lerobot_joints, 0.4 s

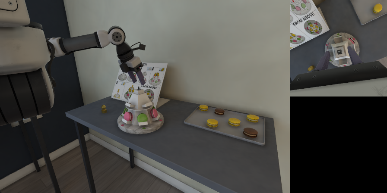R joints -66 96 76 122 90 77 -31, 723 -8 1069, 38 -19 -90, -46 -89 -1, 56. Torso joints 683. Base. Camera 104 -311 1225, 87 38 -32, 39 -92 -5
{"j1.pos": -66.2, "j2.pos": 96.4, "j3.pos": 76.1, "j4.pos": 121.6, "j5.pos": 90.4, "j6.pos": 76.7, "j7.pos": -30.5, "grip.pos": 50, "t1.pos": 682.7, "forward.pos": 0.0, "left.pos": 0.0, "turn_left.pos": 0.0}

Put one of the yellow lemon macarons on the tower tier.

{"j1.pos": -50.8, "j2.pos": 101.0, "j3.pos": 80.0, "j4.pos": 116.0, "j5.pos": 94.5, "j6.pos": 77.3, "j7.pos": -48.0, "grip.pos": 57, "t1.pos": 682.7, "forward.pos": -0.3, "left.pos": -0.1, "turn_left.pos": 0.0}
